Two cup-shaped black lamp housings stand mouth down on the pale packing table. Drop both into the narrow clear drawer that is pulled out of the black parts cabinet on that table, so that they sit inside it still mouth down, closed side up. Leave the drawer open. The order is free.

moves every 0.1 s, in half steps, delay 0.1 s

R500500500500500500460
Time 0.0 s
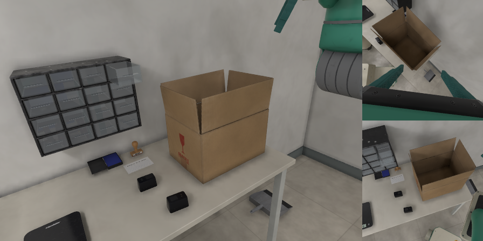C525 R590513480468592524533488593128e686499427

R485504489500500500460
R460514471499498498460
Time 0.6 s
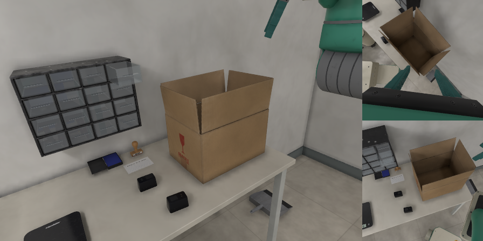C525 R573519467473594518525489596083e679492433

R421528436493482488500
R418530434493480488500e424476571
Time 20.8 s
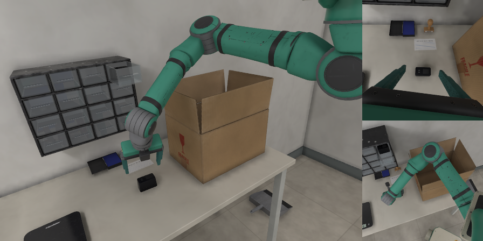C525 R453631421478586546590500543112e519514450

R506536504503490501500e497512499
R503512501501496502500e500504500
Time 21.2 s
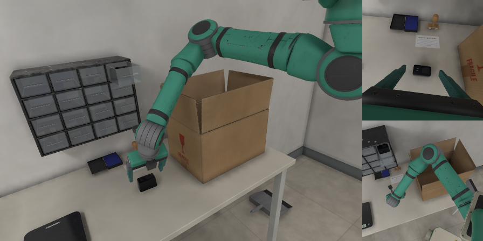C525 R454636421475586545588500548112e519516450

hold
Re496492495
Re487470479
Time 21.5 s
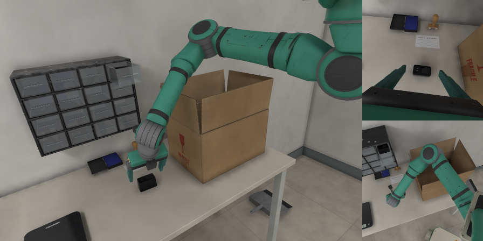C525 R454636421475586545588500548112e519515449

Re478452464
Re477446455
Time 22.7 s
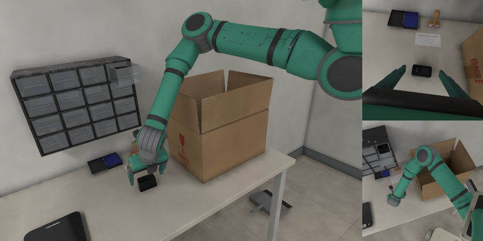C525 R453643423475586545587500549112e515514445

R498522505e510538518
hold
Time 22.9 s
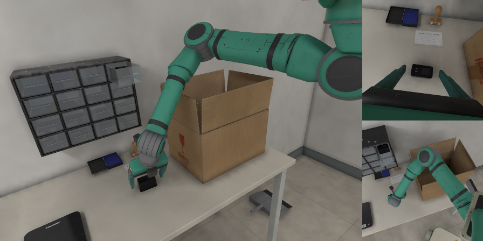C525 R453646423475586545587500549112e516519447

hold
hold
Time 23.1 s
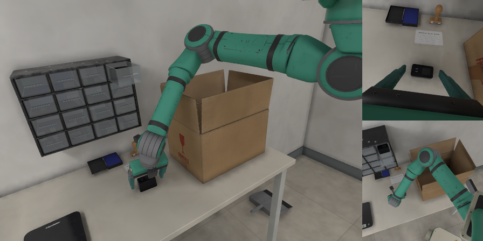C525 R453646423475586545587500549112e516519447

R500500500500500500460
R500500500500500500460
R500500500500500500460
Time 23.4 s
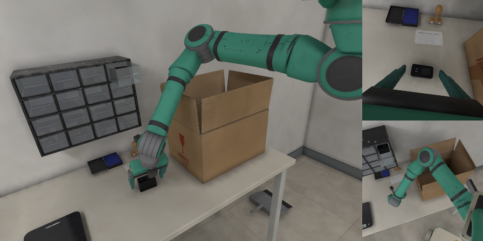C525 R453646423475586545587500549088e516519447

R501500502500500500460
R501500502500500500490
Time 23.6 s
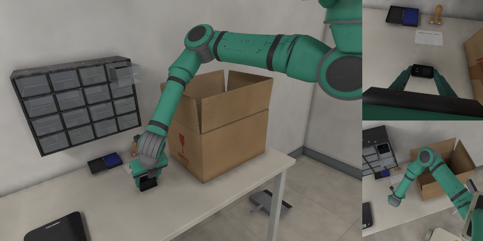C525 R453646423475586545587500549070e516519447

R500500500500500500490
R502484499500500500490e511500511
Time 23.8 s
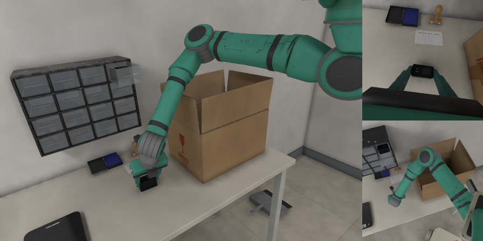C525 R453646424475586545587500549070e516519447

R501454497e523494525
R503426497500496500500
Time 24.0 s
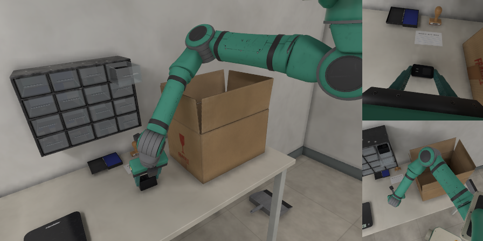C525 R453642423475586545587500549070e518519450

R504408494500490500500
R508400492500480500500e548446532
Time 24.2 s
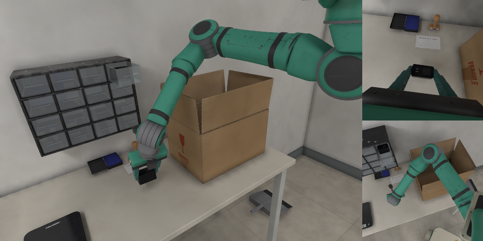C525 R453632423473586544585500552070e521512451

R509398490500472500500e560450540
R510400487500466500500e567458541
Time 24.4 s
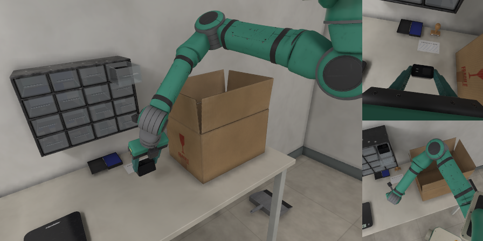C525 R455617421467586540577500564070e528506456

R511400485500464500500e573470545
R514400486500464500500e575478544
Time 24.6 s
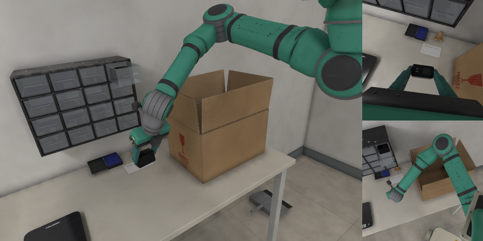C525 R456609420463586536570500572070e536503461

R514402486500466500500e574488543
R512410486500468500500e567496537
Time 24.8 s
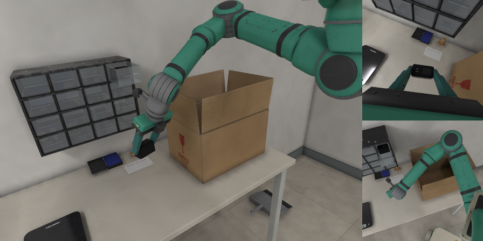C525 R457598418459586531560500580070e544501465

R511422489500470500500e559504532
R507444491500480500500e541500520
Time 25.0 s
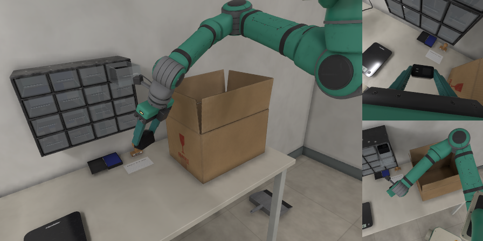C525 R459589417455586526550500587070e551501469

R503476497500492500500
R499496498500498500500
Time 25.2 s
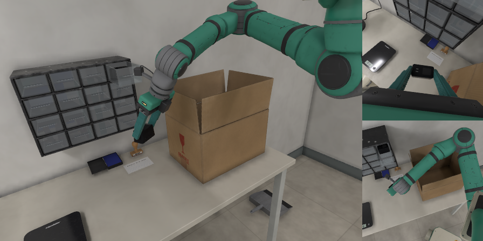C525 R459586416455586524547500588070e553500470

hold
hold
R505466496500488500500e523494508
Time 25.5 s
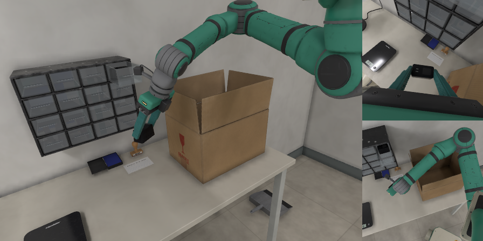C525 R459586416454586524546500589070e553500470

R509430490500476500500e545502520
R512412488498470501500e556492520
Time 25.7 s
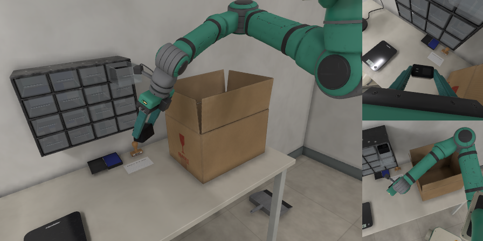C525 R460580415453586521541499591070e558500472

R511408489500466500500e559474512
R511402491500464500500e556474509
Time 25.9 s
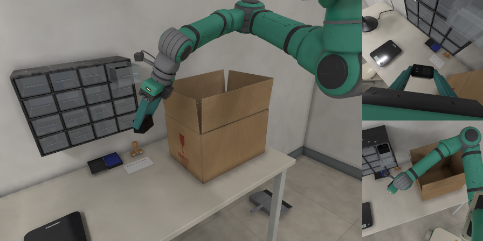C525 R461571414451586515529500596070e564497473

R510402492500466500500e541512515
R507400495500466500500e530520515
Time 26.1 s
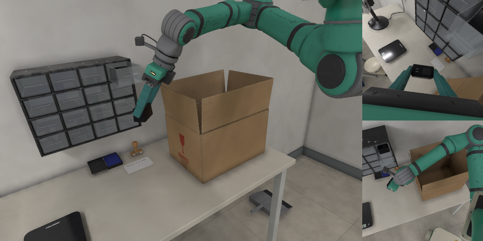C525 R462559413449586509516499599070e569498475

R504402498499466498500e527504508
R503402503499466498500
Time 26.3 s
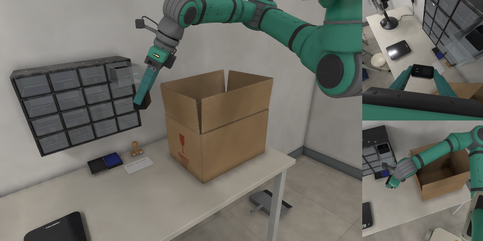C525 R463548413448586502503499600070e572498475

R499404507500464500500
R494404518498464501500
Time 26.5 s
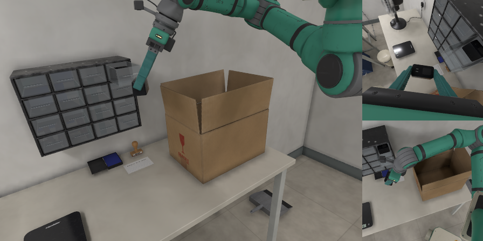C525 R463538413449586495489500599070e574497475

R488410529498466501500
R480426545500466500500
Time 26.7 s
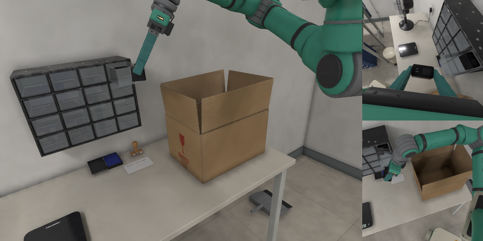C525 R462527415450586487475501597070e574497476

R472444562502466499500e472522501
R464470574501468502500
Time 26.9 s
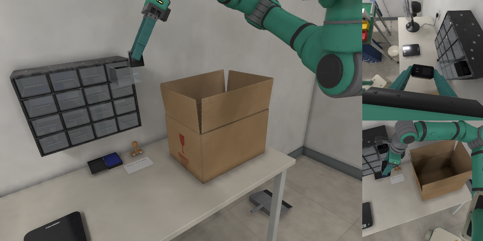C525 R460519421453586480463501593070e571500476

R458492576501472502500
R456508571502480499500
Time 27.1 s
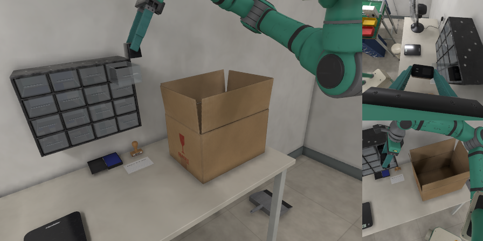C525 R456517429455586474451501587070e567503476

R457514557503488501500
R460514545503494501500
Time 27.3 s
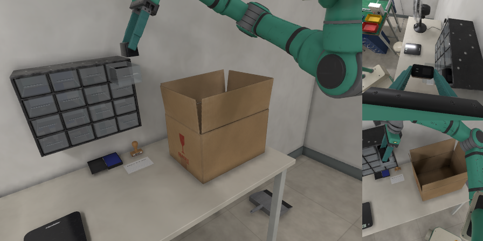C525 R451518436457586471445501584070e563505475

R466512534
R477506518
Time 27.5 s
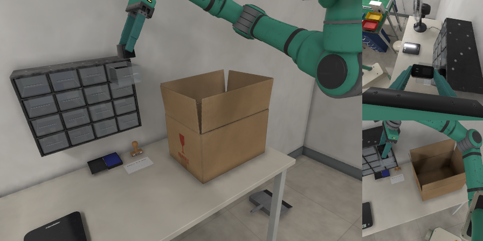C525 R447519441458586470444501583070e560506474

hold
R498500501
